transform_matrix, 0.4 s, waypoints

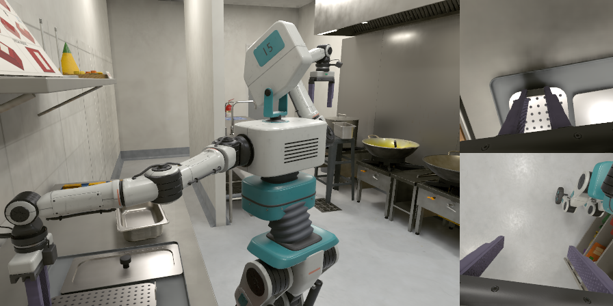R 233 -452 423, 0 0 -100, 0 100 0, 128. L -12 810 26, 0 0 -100, 93 -37 0, 32. Base. Camera -784 796 555, 80 -55 -23, -57 -82 -1
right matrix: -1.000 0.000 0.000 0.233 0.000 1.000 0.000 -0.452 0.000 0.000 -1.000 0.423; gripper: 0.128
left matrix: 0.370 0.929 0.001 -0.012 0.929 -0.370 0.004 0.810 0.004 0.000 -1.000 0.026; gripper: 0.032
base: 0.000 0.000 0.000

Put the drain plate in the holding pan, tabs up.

left matrix: 0.370 0.929 0.016 -0.012 0.928 -0.370 0.037 0.810 0.040 0.001 -0.999 0.036; gripper: 0.000
